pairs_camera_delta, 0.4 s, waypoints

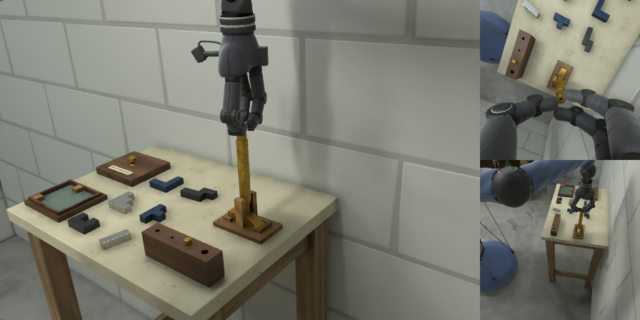R 7 -54 877, 6 91 40, 32 -40 86, 0, tips 0 -14 159, 15 16 161, -15 1 155. Camera 509, -7 -91 -40

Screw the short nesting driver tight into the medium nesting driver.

position x=+0 y=+2 z=-1 rotation rx=+0.9 ry=+15.0 rz=+6.3 thumb thumb_x=+0 thumb_y=+12 thumb_z=-7 index index_x=+0 index_y=-16 index_z=-8 middle middle_x=+0 middle_y=+0 middle_z=-1
